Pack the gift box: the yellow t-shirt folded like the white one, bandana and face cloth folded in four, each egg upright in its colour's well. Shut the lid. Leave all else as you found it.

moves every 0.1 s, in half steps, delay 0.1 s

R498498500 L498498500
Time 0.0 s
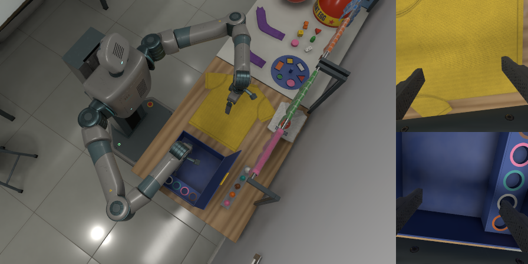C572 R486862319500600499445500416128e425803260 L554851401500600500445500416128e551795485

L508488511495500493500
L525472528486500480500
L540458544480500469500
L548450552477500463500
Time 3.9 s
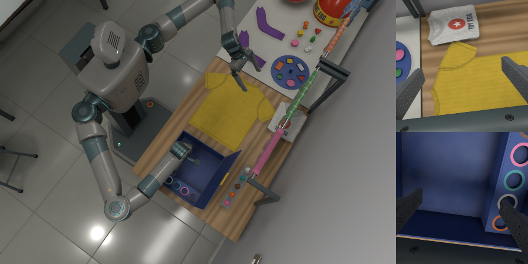C572 R486862319500600499445499416128e425796260 L577829423552579466445500416128e529787529

Re498480502 Le500462500
Re498478502 Le500460500
R498498500e498478502 Le502460500
Re501478504 Le502460498
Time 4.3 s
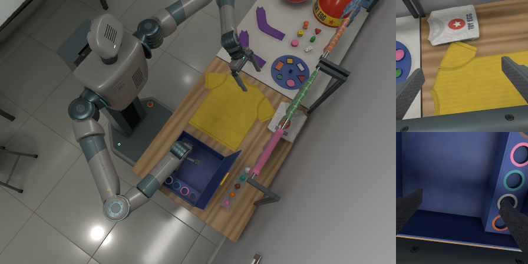C572 R486862319500600500445500416128e425792260 L576829423552579466445500416128e529780530

Re501480504 L496496499e504464497
Re501482504 Le504470497
Re498486502 Le503474495
Re498490502 Le503480495
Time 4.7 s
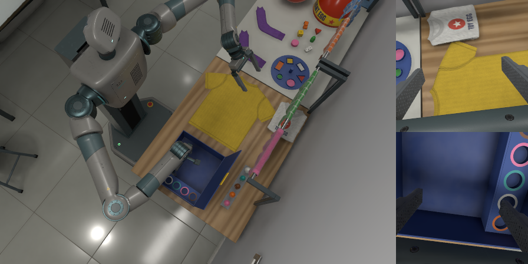C572 R486862319500600500445499416128e425788261 L576829423552579466445500416128e529774530

L498496500
R498496498e500494502 Le503488495
hold
hold
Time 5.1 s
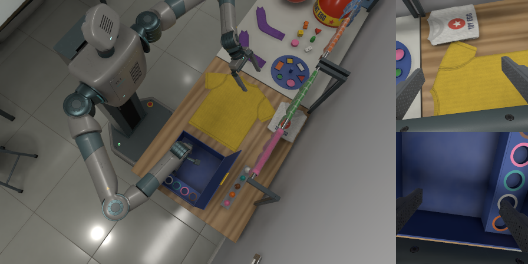C572 R486862319500600500445500416128e424787261 L576829423552579466445500416128e529771530

hold
hold
R508480513500500500491 L515514493503500504490
R521464525500500500482 L532530486506500509481
R533452535 L547546481508500513500
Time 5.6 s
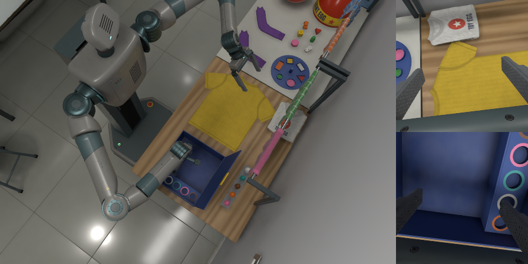C572 R486861320500600500445500416126e425786261 L577829423551579466445500416118e529771529

R540454540500500500490 L551550481508498513490
R558466551499500496500 L551550481508498513500
R577482565497500494490 L549548481508500511490
R591494575497500492500 L547548481508500511500
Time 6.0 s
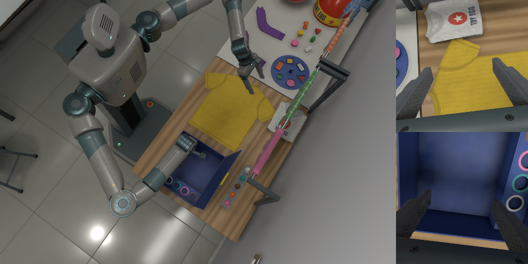C572 R493854326500600499445500416100e434783265 L586838419545584471446500416099e535772522

R598500580497500492490 L549548481508500511490
R600500580497500492500 L549548481508500513500
R599502578497500492490 L549548481508500513491
R599500578496500491500 L547546479508500511500e532510439
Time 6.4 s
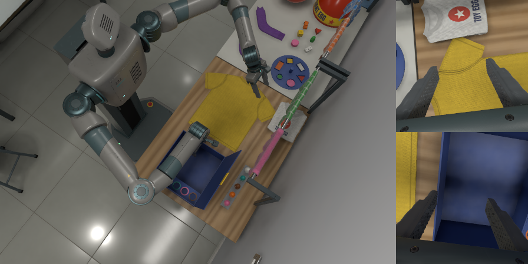C572 R510854339504600497445500416080e451784277 L595847416539589475445500416079e541774513

R599500578496500491490 L549546479508498511490e533508433
R600500580496500491500 L549546479508498511500
R597504574497500492494 L549548481508498511496
R590518549497500492500 L542554484508500511500
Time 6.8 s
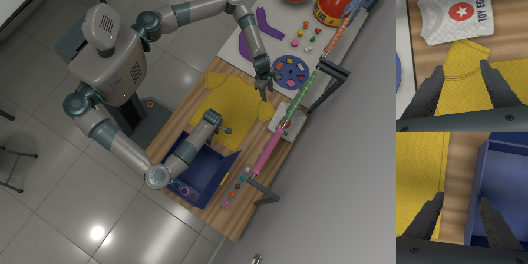C572 R528854353508600495445500416060e466784293 L604856413532593479446500416060e546776502

R583534520497500492494 L534558486508500511495
R577546496497500492500 L528562487508500511500
R573550489497500492494 L526562485508500511495
R573552489497500492500 L526562487508500511500
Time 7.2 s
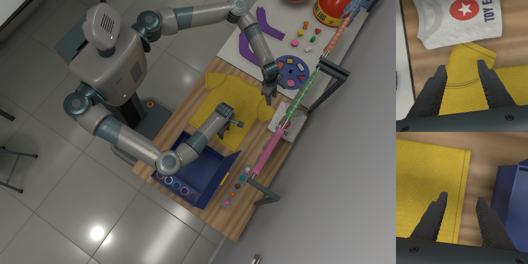C572 R542858359510599493445499416048e474786305 L610865410526595483446500416051e550780491

R571554489497500492500 L526564487508500511496
R560564485 L527564489508500511500
R547574481 L525560490508500511500
R538586475 L517540491
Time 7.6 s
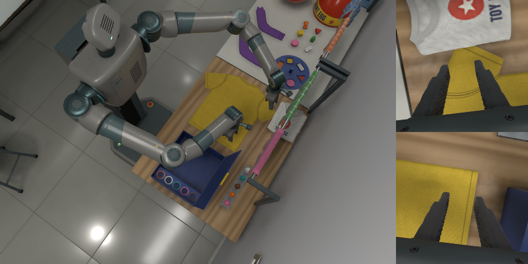C572 R556868357514599491445500416042e478790314 L616878408518598488446500416042e552786479

R532584476
R521558482 L500502498
R509528492
hold
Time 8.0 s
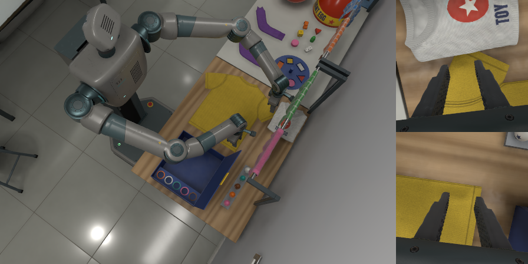C572 R562882354514599491445500416042e479797321 L618883407514599491446500416042e552790473

hold
R496498499
hold
hold
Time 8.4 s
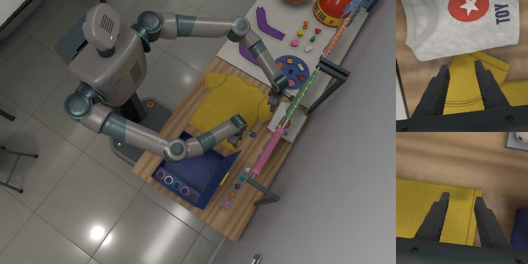C572 R563883353515598490445500416042e479798321 L618883407515598491446500416042e552790473

hold
L498494500
hold
hold
hold
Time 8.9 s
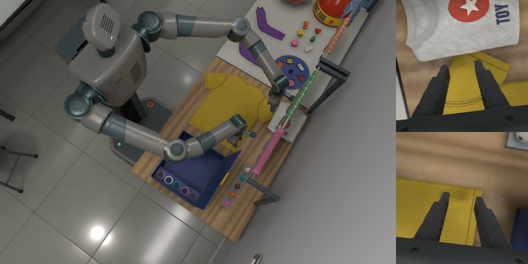C572 R563883353515598490445500416042e479798321 L618883407515598491446500416042e552790473

R497516494 L499518492e501510473
R496536491 L499538484
R496552487 L498554476
R496554487 L499554474
R496540491 L499540482500500500500
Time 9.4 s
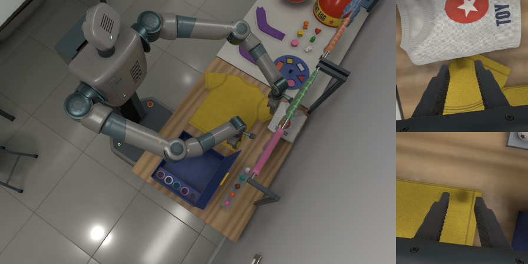C572 R563887352515598490445500416042e478801322 L619887405515598491446500416042e552792469

R495526497 L499524492
R496516499 L498514498
R496512499 L496510501
R496510499 L496510501
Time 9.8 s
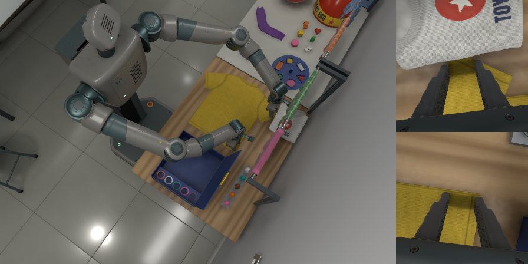C572 R563895351514598490445500416042e478804323 L619895403514599491446500416042e552796465

R496510499 L496510501
hold
hold
hold
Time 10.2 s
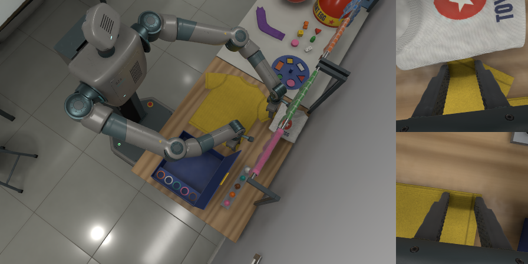C572 R563896351515598490445500416042e478805324 L619896403514598490446500416042e551797464

hold
R496506501502500500494 L496502501500500500494
R498506502502500500490 L496502501500500500490
hold
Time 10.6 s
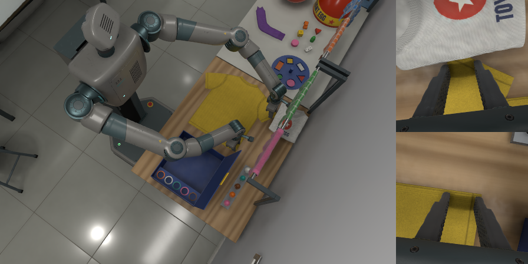C572 R563896351515598490445500416032e478805324 L619896403515598490446500416032e551797464

R499506504500500500493 L496502501500500500494
R499506504
R499506504500500500495 L496502501502500500494
R499506506
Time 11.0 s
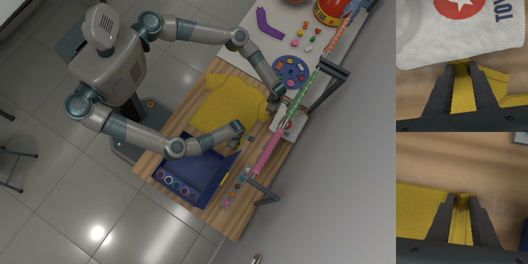C572 R563896351515598490445500416021e478805325 L619896402515598490446500416020e551797464

R497506507502500500495 L496502501502500500495
R499506506
R497506507502500500494 L496502503500500500494
hold
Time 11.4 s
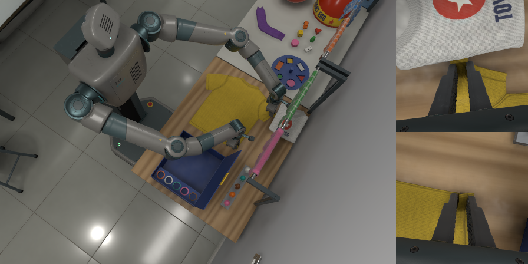C572 R563896352515598491445500416010e478805326 L619896402515598491446500416009e551797464

R497506507500500500497 L496502503500500500497
hold
R499506506
hold
